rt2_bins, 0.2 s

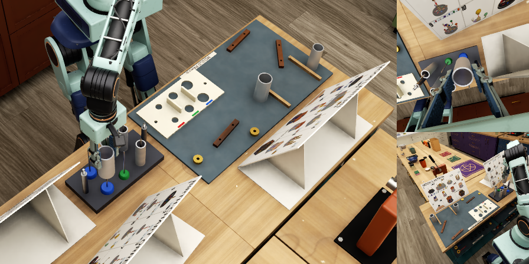R 527 -337 185, -1 1 -100, 14 -99 -1, 43. Base. Camera 1296 -801 1539, -41 42 -81, 62 78 9

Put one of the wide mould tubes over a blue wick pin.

0 128 128 99 127 128 129 186 128 128 128
